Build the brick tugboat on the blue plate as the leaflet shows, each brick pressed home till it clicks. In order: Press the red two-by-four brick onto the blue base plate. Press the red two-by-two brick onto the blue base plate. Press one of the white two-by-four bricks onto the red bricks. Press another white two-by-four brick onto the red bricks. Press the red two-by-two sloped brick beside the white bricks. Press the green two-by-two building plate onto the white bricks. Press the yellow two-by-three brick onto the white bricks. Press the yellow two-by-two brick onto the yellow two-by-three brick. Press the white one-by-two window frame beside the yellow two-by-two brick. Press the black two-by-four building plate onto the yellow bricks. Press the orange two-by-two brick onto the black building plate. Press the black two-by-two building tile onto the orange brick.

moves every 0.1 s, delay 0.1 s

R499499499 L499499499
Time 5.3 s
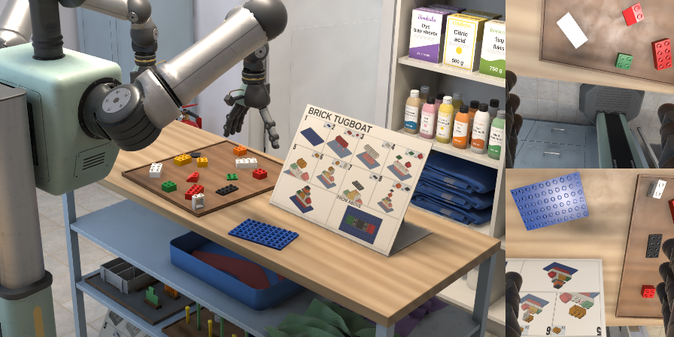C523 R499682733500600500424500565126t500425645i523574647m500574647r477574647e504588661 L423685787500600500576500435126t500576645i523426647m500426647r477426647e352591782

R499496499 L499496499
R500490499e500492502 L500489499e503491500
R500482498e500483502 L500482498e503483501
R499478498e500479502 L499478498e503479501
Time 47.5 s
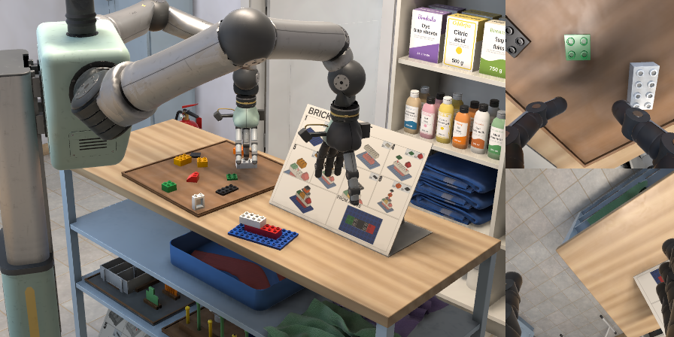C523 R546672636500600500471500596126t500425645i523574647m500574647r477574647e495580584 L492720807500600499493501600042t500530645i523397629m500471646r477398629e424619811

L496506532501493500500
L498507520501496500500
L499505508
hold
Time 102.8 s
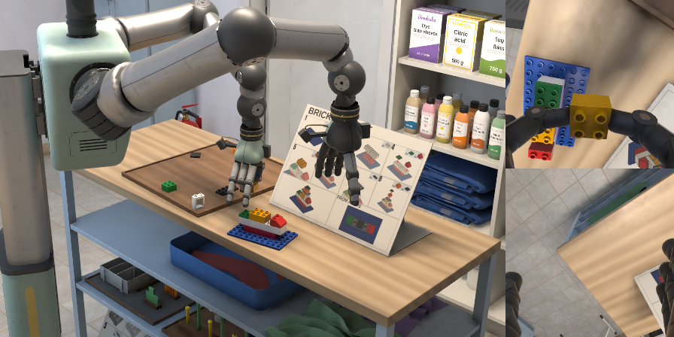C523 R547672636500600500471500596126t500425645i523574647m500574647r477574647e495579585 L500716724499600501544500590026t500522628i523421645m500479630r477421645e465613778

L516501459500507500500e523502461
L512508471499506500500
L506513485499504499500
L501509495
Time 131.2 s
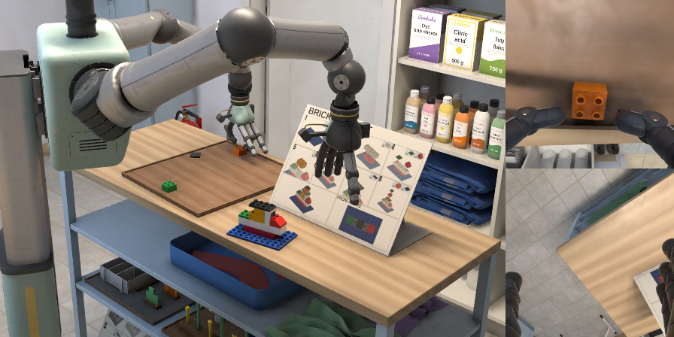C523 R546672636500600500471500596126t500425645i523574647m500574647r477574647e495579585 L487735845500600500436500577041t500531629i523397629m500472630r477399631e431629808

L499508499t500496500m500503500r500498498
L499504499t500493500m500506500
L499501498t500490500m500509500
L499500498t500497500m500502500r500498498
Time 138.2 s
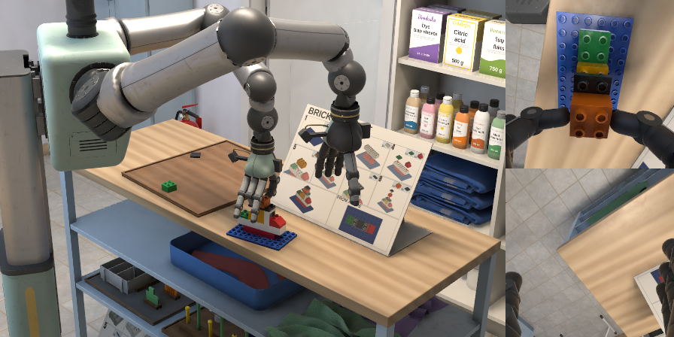C523 R547672636500600500471500596126t500425645i523574647m500574647r477574647e495579584 L505717710501600499552500585038t500529628i523410639m500473629r477415642e471614767

L484488517500503500500t500501501i500490493m500499502r500483489
L474492528500506500500t500499500i500494495m500501501r500487491
L467498536500509500500i500495496r500491493
L464501540500511500500i500496497r500495496
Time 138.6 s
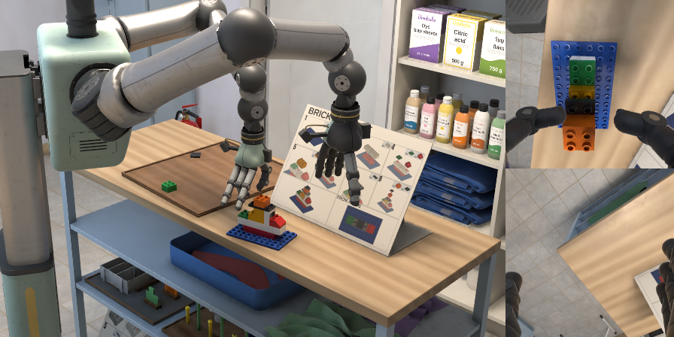C523 R547672636499600500471500596126t500425645i523574647m500574647r477574647e495579584 L494715722501600500561500579039t500529629i523403634m500473630r477400631e464610778

L464503540500511500500e471497536
L466504539500511500500i500496496r500498498e469497534
L467503541500511500500
L470503544500511501500i500496496
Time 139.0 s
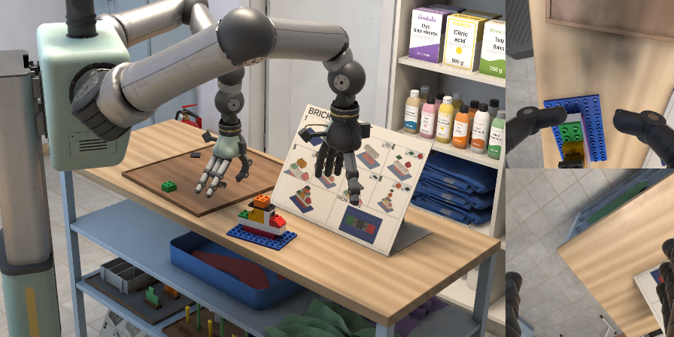C523 R547672636499600500471500596126t500425645i523574647m500574647r477574647e495579585 L481716737501600499572500569038t500529629i523402633m500473630r477398630e449609795

L474504546501511501500i500496496
L479504547501511500500i500493494
L483504548500511500500
L485504549500510500500i500496496e455511522
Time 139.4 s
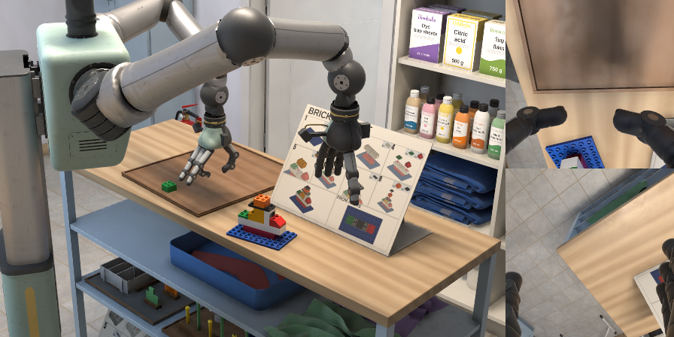C523 R547672636500600500471500596126t500425645i523574647m500574647r477574647e495579585 L471719761500600499584500555038t500529629i523397629m500473630r477397629e429611808

L486503550501510500500e455511519
L487504551501511500500e459507514
L487504550501511500500
L488503549501511500500
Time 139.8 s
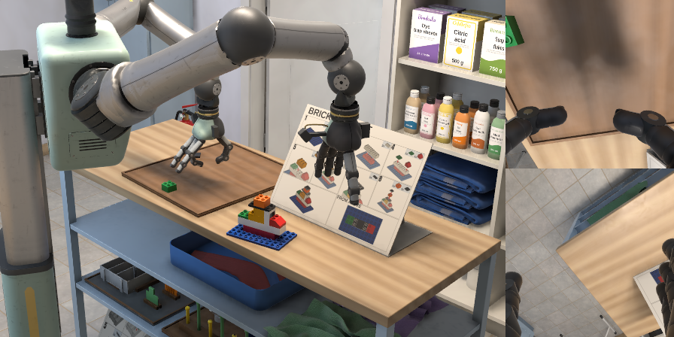C523 R546672636500600500471500596126t500425645i523574647m500574647r477574647e495579585 L466720780500600499591500542038t500529629i523398629m500473630r477397629e410615815

L488503549501511500500e467512506
L487503550501511500500
L486504550501511500500
L487504549501511500500
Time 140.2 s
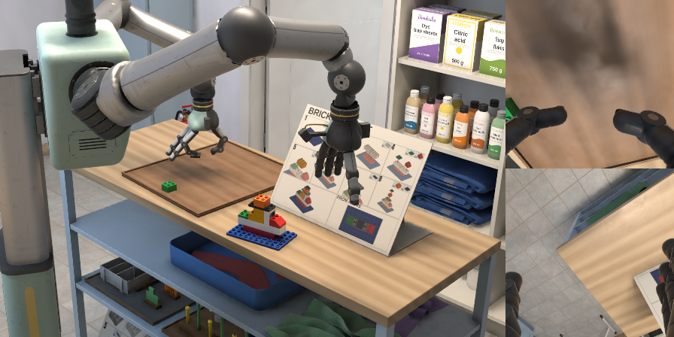C523 R546672636500600500471500596126t500425645i523574647m500574647r477574647e495579585 L460722805500600499597500524038t500529629i523398629m500473630r477397629e395620817

L487503550501511500500
L488503549501511500500
L488504549501511500500
L488505546501510500500
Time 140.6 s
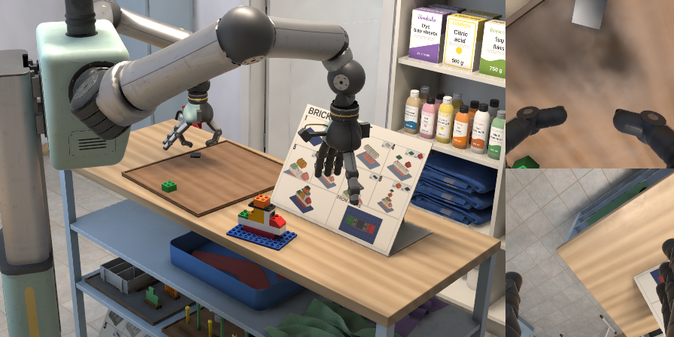C523 R546672636500600500471500596126t500425645i523574647m500574647r477574647e495579585 L454724827500600499600500508038t500529629i523398629m500473630r477397629e389622817

L489506542501509500500
L491508531501507500500
L494510518501505500500
L497506508
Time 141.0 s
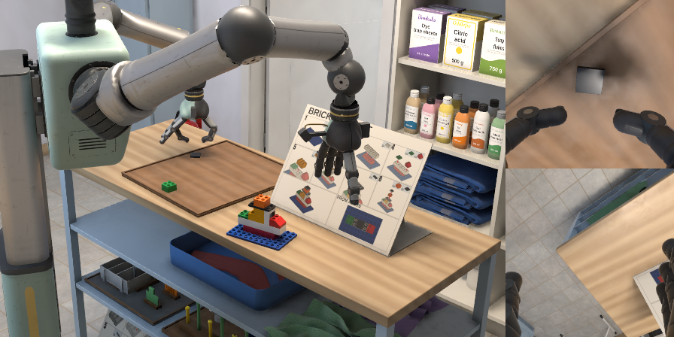C523 R546672636500600500471500596126t500425645i523574647m500574647r477574647e495579585 L451728839500600499600500499038t500529629i523398629m500473630r477397629e389623817

L499501501
hold
hold
hold
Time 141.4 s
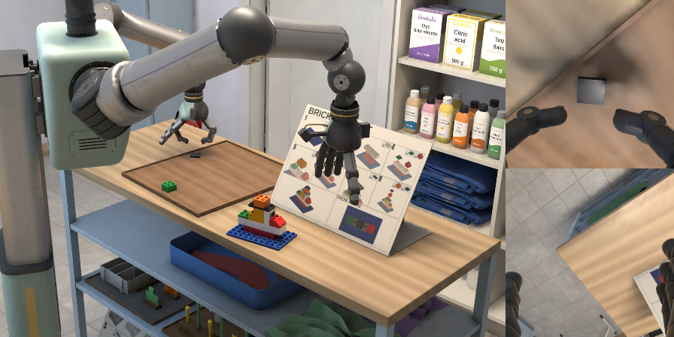C523 R546672636500600500471500596126t500425645i523574647m500574647r477574647e495579585 L451729840500600500600500499038t500529629i523398629m500473630r477397629e390623817

hold
L500498498
L500497497
hold
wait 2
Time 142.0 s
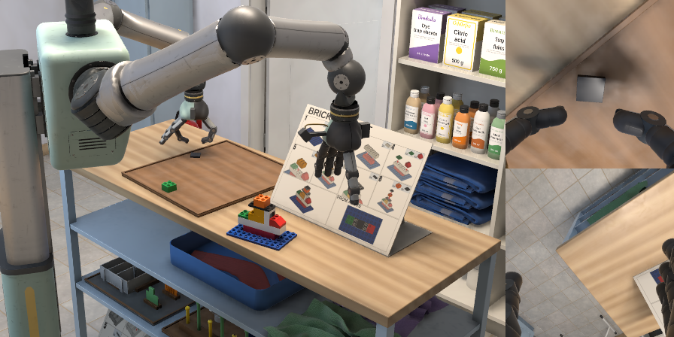C523 R546672636500600500471500596126t500425645i523574647m500574647r477574647e495579585 L451728839500600500600500499038t500529629i523398629m500473630r477397629e389623817

L500509498
L500519497e509508499
L500520497500501500500
L499517498
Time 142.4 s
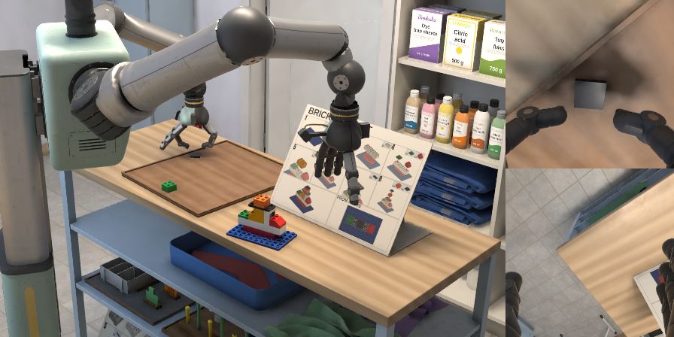C523 R546672636500600500471500596126t500425645i523574647m500574647r477574647e495580585 L451735839499600500600501498038t500529629i523397629m500473630r477397629e392625817

L499513499500500499500
L499509499
L499506498
L500504498
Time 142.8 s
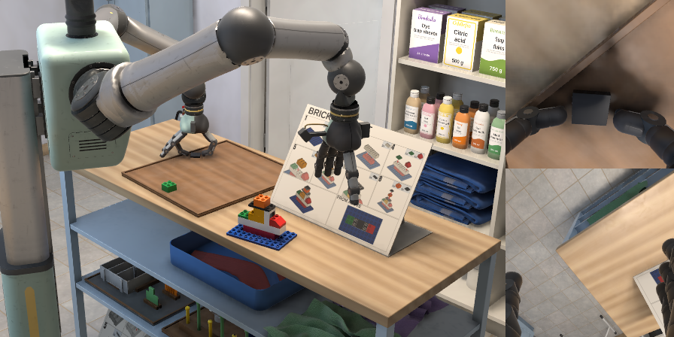C523 R546672636500600500471500596126t500425645i523574647m500574647r477574647e495580585 L451740839500600500600500498038t500529629i523397629m500473630r477397629e393626817

L500502499
Lm500500501
hold
Lt500498501
Lt500495501m500504501
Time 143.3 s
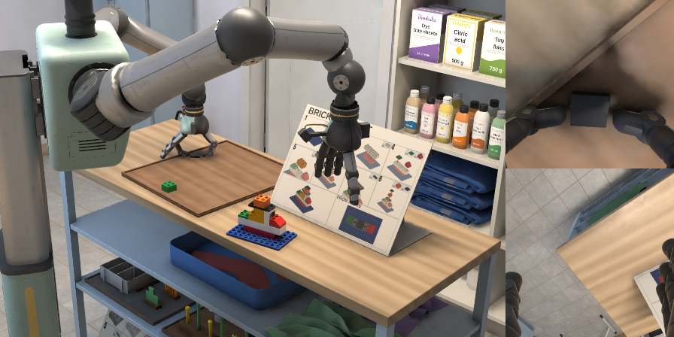C523 R546672636500600500471500596126t500425645i523574647m500574647r477574647e495580585 L452740839500600500600500498038t500528628i523397629m500472630r477397629e394626817

Lt500492501m500508501
Lt500490500m500511501
Lt500497499i500502502m500505499r500502502
Lt500494497i500504504m500509496r500505505
Lt500492496i500506505m500514493r500506505
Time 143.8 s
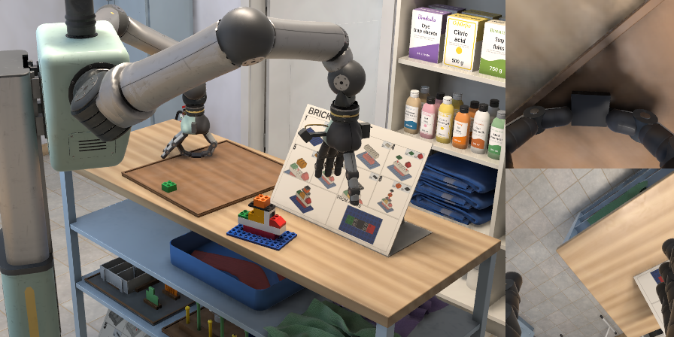C523 R546672636500600500471500596126t500425645i523574647m500574647r477574647e495580585 L452740838501600500600499498027t500523629i523398630m500478630r477398630e394626817

Li500506505m500513494r500506505
Lt500491496i500506505m500514494r500506505
Li500506505r500506505
Li500507505
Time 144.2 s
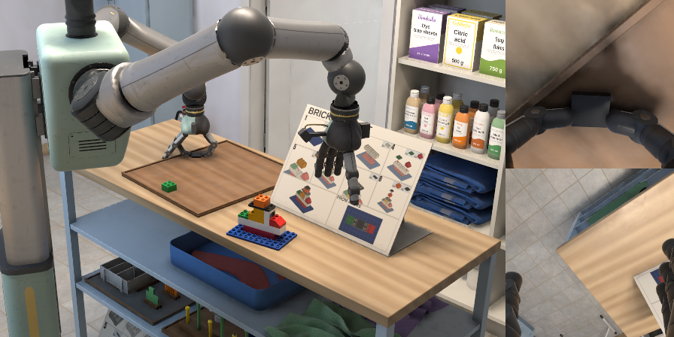C523 R546672636500600500471500596126t500425645i523574647m500574647r477574647e495580585 L452740839501600500600499498026t500523628i523404635m500479629r477401633e394626817

L497501499i500506504r500508506
L497498499t500490496r500509506
L498494498i500505503r500508506
L501487494i500506503
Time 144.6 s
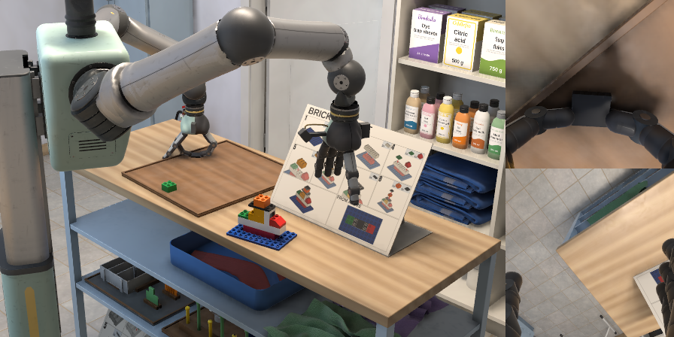C523 R546672636500600500471500596126t500425645i523574647m500574647r477574647e495580585 L451740839500600500600500498025t500522628i523410639m500479629r477406636e393626817

L505481488t500489495i500505503m500515493r500507504
L511479474500495500500i500505503r500505503
L515481461500491500500i500505502
L518484454500490500500t500490495i500503501r500505503
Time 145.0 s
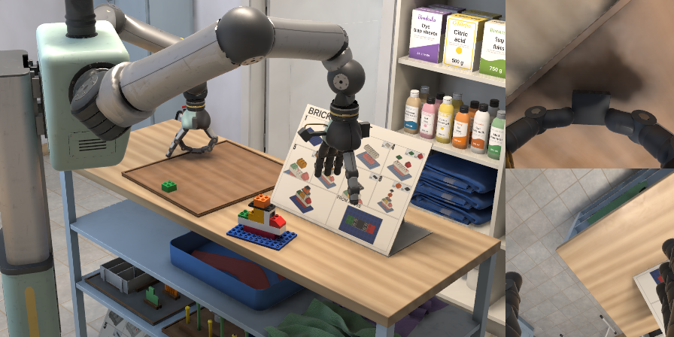C523 R546672636500600500471500596126t500425645i523574647m500574647r477574647e495580585 L456732828500600500600500504025t500522629i523418643m500479630r477412640e392625817

L519487451500489500500
L519489451500489500500i500503501
L519490451500489500500e525495499
L520490450500488500500e531494499
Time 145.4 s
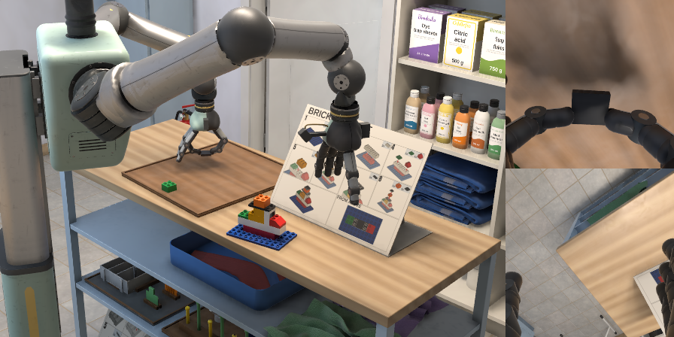C523 R546672636500600500471500596126t500425645i523574647m500574647r477574647e495579585 L465727807500600500598500521025t500522629i523421644m500479630r477417643e399623817

L520489450500488500500e533495496
L519490451499489500500e534497494
L519490450499489500500
L519490450499489500500
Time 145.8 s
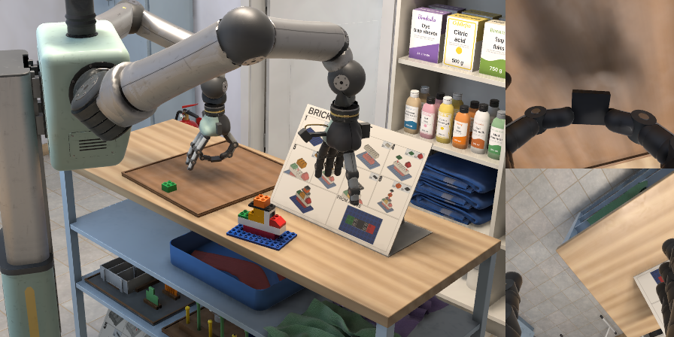C523 R547672636500600500471500596126t500425645i523574647m500574647r477574647e495579585 L474723786500600501593500537025t500522629i523422645m500479630r477417643e413622815

L519490451499489500500
L519490451500489500500
L519489451500489500500e544493481
L520489451499489500500e544486478
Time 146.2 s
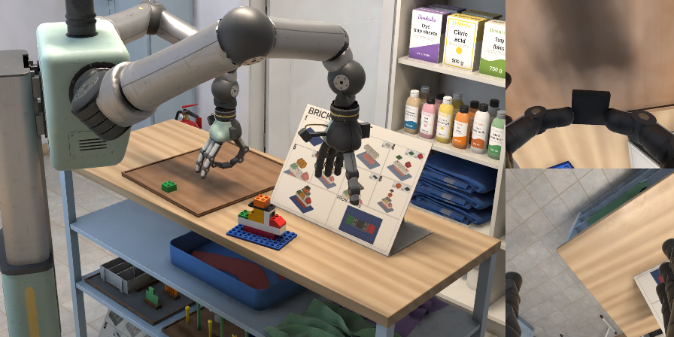C523 R546672636500600500471500596126t500425645i523574647m500574647r477574647e495579585 L482719768500600501586500551025t500522629i523422645m500479630r477417643e431620808

L519490451499489500500e544488473
L519490451500488500500e544491469
L519490452500488500500e541487467
L519489452500489500500e539487464
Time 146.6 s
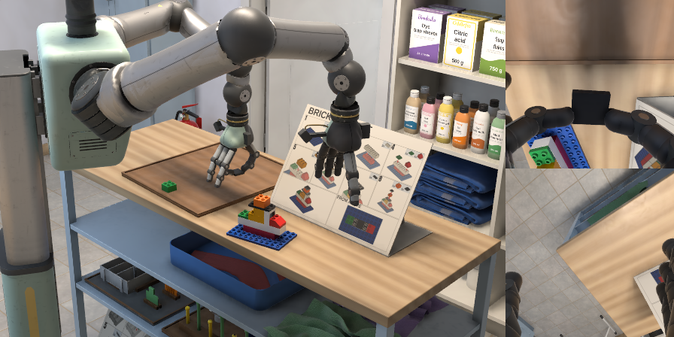C523 R547672636500600500471500596126t500425645i523574647m500574647r477574647e495579585 L491715746500600501576500565025t500522629i523422645m500479630r477417643e449614795

L519490451500489500500e536486462
L518490452499489500500e532487460
L519490452499489499500e529491460
L517493457500490499500
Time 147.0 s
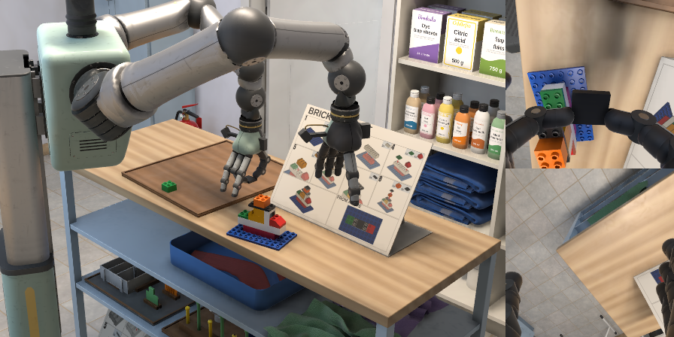C523 R547672636500600500471500596126t500425645i523574647m500574647r477574647e495579585 L500711725500600501564500577025t500522629i523422645m500479630r477417643e464609778

L514496462500492500500e521497464
L510500473499494500500e514493471
L507503482499496500500e509497480
L502503493
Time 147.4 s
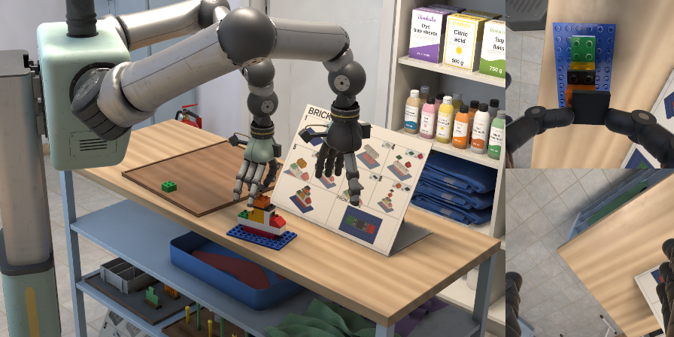C523 R547672636499600500471500596126t500425645i523574647m500574647r477574647e495579584 L506710710500600501555500584025t500522629i523422645m500479630r477417643e471607766

L499501499500500499500
hold
hold
hold
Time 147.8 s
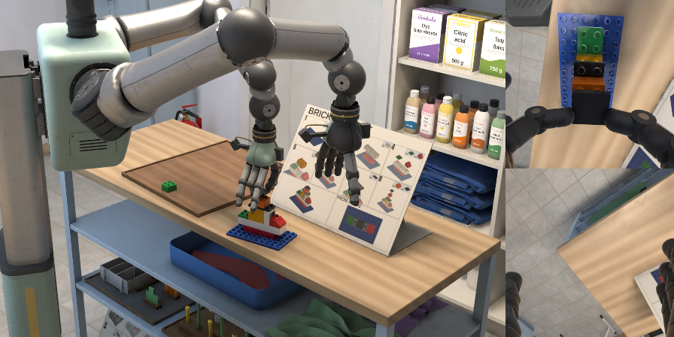C523 R547672636500600500471500596126t500425645i523574647m500574647r477574647e495579585 L506711709500600501554499584025t500522629i523422645m500479630r477417643e471607765

L499499500
L499499501
L498499502
hold
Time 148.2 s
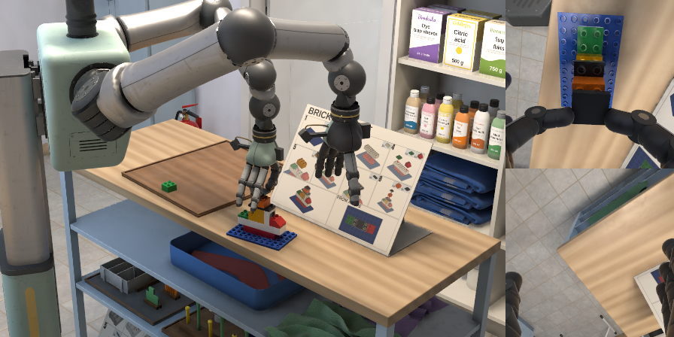C523 R547672636500600500471500596126t500425645i523574647m500574647r477574647e495579584 L507710709500600501554499584025t500522629i523422645m500479630r477417643e471607765

hold
hold
hold
L499502499501498499500
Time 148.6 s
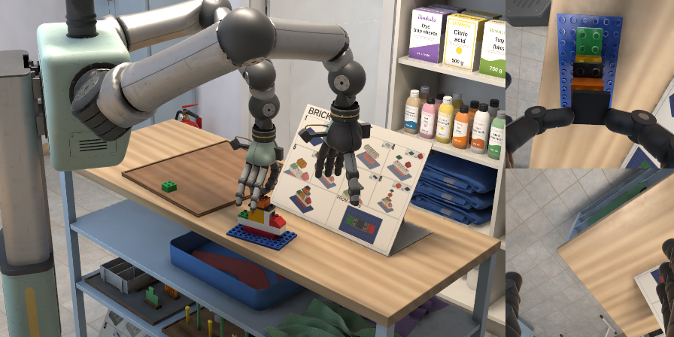C523 R547672636500600500471500596126t500425645i523574647m500574647r477574647e495579584 L506711709501600501554499584025t500522629i523422645m500479630r477417643e471607766

L499504497
L498504498501498499500
L498503500
L498503501500500500500
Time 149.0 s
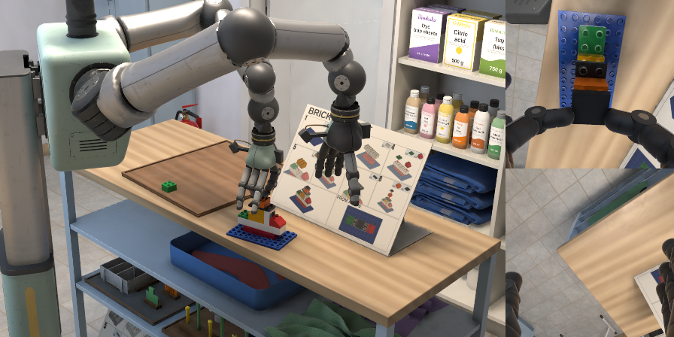C523 R547672636500600500471500596126t500425645i523574647m500574647r477574647e495579584 L506712708502600502552497585025t500522629i523422645m500479630r477417643e472609764

L499504501
hold
hold
L498500500
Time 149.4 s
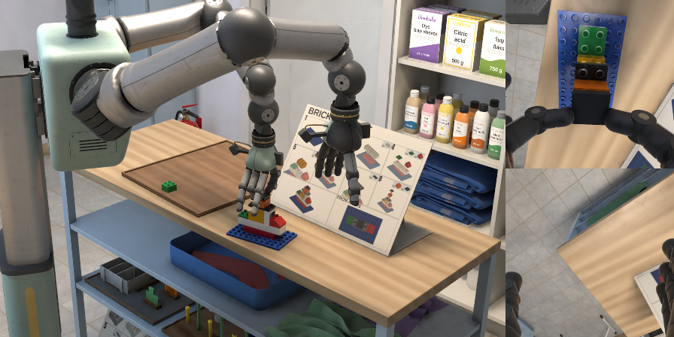C523 R547672636500600500471500596126t500425645i523574647m500574647r477574647e495579585 L506713708501600502552497585025t500522629i523422645m500479630r477417643e472609764

hold
L498501500
L498504501
L498508501m500515494
L498510501
L497510501
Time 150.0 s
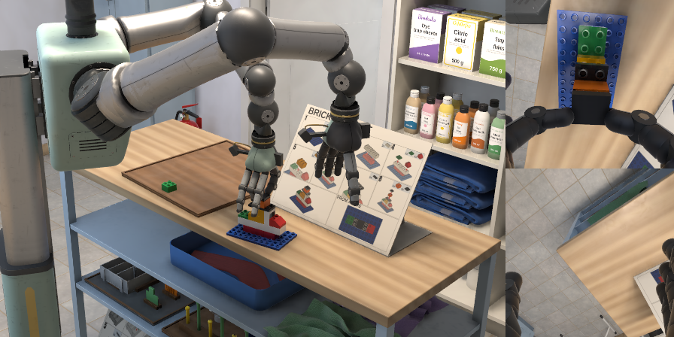C523 R546672636500600500471500596126t500425645i523574647m500574647r477574647e495579585 L506714708502600502552497585025t500522628i523422645m500479629r477417643e472610764

L497509502
hold
hold
L497507501
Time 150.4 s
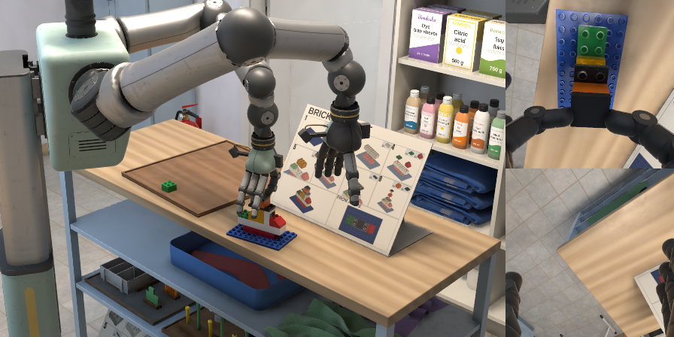C523 R547672636500600500471500596126t500425645i523574647m500574647r477574647e495579585 L507715709502600502552497585026t500522627i523422645m500479629r477417643e472611764

Lt500492498m500512496
L498504501t500497499m500505499
L498501500t500501500m500501500
L498499500m500499500
L499498500t500501500
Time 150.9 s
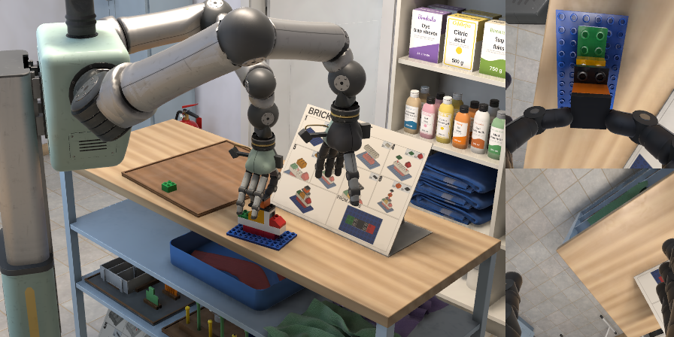C523 R547672636499600500471500596126t500425645i523574647m500574647r477574647e495579585 L506715708501600502552498585028t500523627i523422645m500478629r477417643e472611764

L499498501t500501500m500499500
L499498501t500503501m500497500
L499495501t500508502i500492496m500493500r500493496
L498491501t500509502i500486493m500492501r500489493
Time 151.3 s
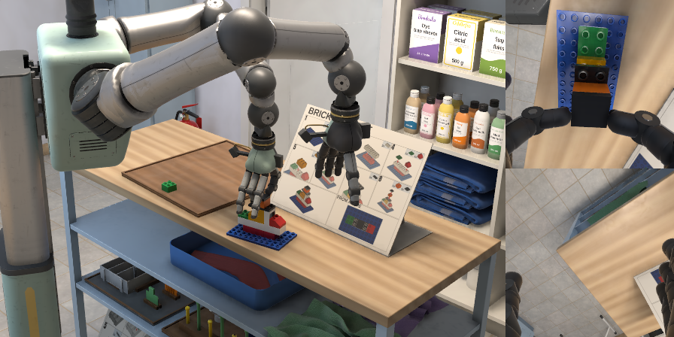C523 R547672636500600500471500596126t500425645i523574647m500574647r477574647e495579584 L506715708501600502552498585031t500525628i523422645m500476630r477417643e472610764

L497484503t500506501i500486492m500495501r500489493
L496478507i500487491r500491493
L492476519i500488491r500492493
L487478532r500493494e482483527
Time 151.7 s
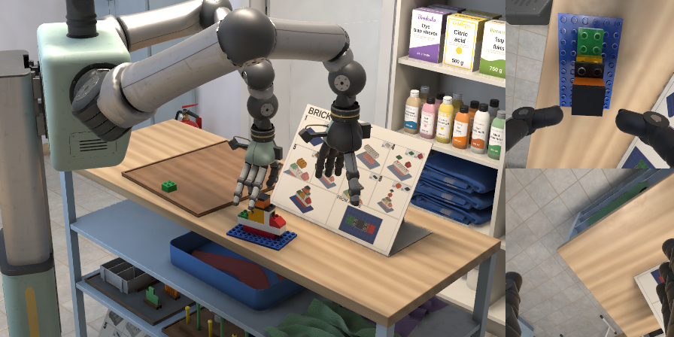C523 R547672636499600500471500596126t500425645i523574647m500574647r477574647e495579584 L506707711502600502552497585044t500532629i523406636m500470630r477405636e469605769

L483484540i500494495r500493494
L482491543
L483495540
L485496536i500499499
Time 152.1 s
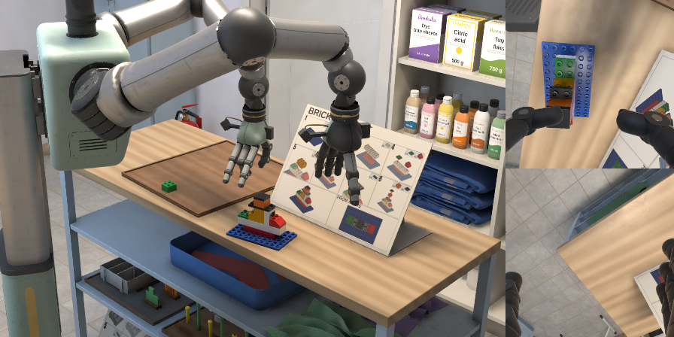C523 R546672636500600500471500596126t500425645i523574647m500574647r477574647e495579584 L498701730502600502552498585045t500532629i523398630m500470631r477398629e458601784

L488497528
L491498520
L495499510
hold
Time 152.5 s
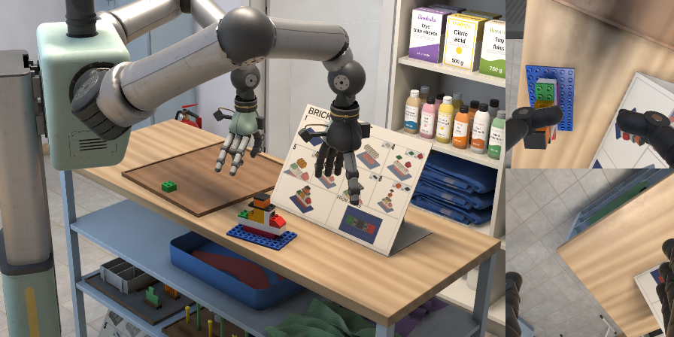C523 R546672636500600500471500596126t500425645i523574647m500574647r477574647e495579584 L494700739501600502552498585045t500532629i523398629m500470631r477398629e451601791

L499499500
hold
hold
hold
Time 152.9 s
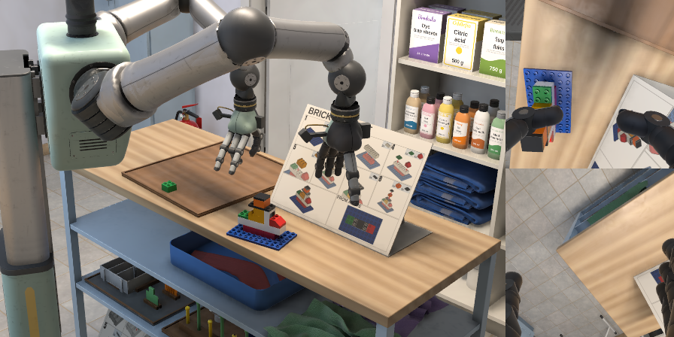C523 R547672636500600500471500596126t500425645i523574647m500574647r477574647e495579585 L494700739501600502552498585045t500532629i523398629m500470631r477398629e451601791

hold
hold
L499500500
hold
